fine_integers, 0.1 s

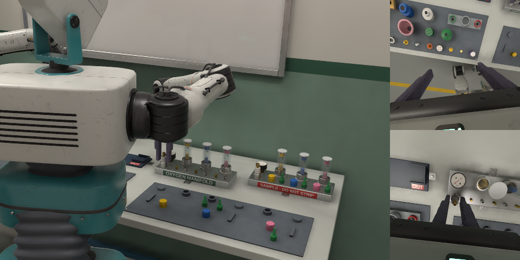R 566 -152 822, 0 0 -100, -30 -95 0, 28. L 366 141 1008, 0 0 -100, 0 -100 0, 128. Base. Camera -821 -373 1435, 94 8 -34, 9 -100 3
56633,-15215,82186,-30999,4792,-3,2835,36622,14136,100779,31414,-2,-4,12800,0,0,0

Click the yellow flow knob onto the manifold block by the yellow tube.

56613,-15217,82762,-31008,4779,-12,2835,36615,14148,100778,31413,2,-2,12800,-11,2,0
